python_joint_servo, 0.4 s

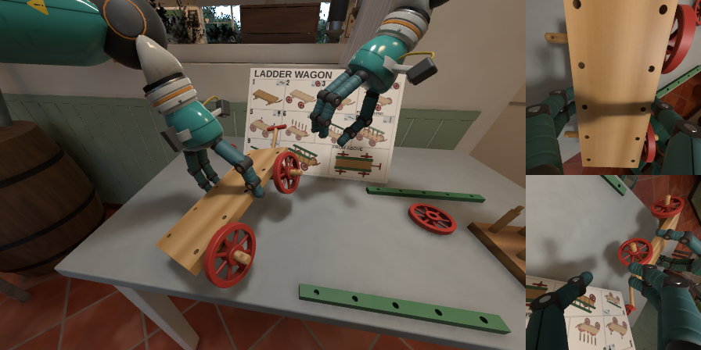R joints 90 61 -87 86 -57 63 104, 500 -149 925, -11 45 -88, -29 84 46, 50, tips 0 -38 146, 12 29 147, -12 29 147. L joints 71 45 -68 97 -92 66 -64, 440 38 850, -7 -39 -92, -58 -74 35, 98, tips 0 59 146, 12 -56 147, -12 -56 147. Torso joints 479. Base. Head -3 36. Camera 196 -5 1049, 81 -4 -58, -5 -100 0
right.servo_j([1.562, 1.060, -1.511, 1.493, -0.995, 1.099, 1.819])
right.gripper.move(0.050)
right.move_thumb(0.000, -0.038, 0.146)
right.move_index(0.012, 0.029, 0.147)
right.move_middle(-0.012, 0.029, 0.147)
left.servo_j([1.248, 0.793, -1.181, 1.698, -1.600, 1.159, -1.123])
left.gripper.move(0.098)
left.move_thumb(0.000, 0.059, 0.146)
left.move_index(0.012, -0.056, 0.147)
left.move_middle(-0.012, -0.056, 0.147)
torso.move(0.479)
base.move(0.000, 0.000, 0.000)
head.move(-0.051, 0.620)

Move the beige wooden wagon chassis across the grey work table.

right.servo_j([1.574, 1.223, -1.588, 1.635, -1.172, 1.130, 1.784])
right.gripper.move(0.027)
right.move_thumb(0.000, -0.026, 0.145)
right.move_index(0.012, 0.019, 0.146)
right.move_middle(-0.012, 0.019, 0.146)
left.servo_j([1.365, 0.616, -1.265, 1.453, -1.541, 1.364, -1.596])
left.gripper.move(0.083)
left.move_thumb(0.000, 0.034, 0.146)
left.move_index(0.012, -0.033, 0.147)
left.move_middle(-0.012, -0.034, 0.147)
head.move(-0.053, 0.619)
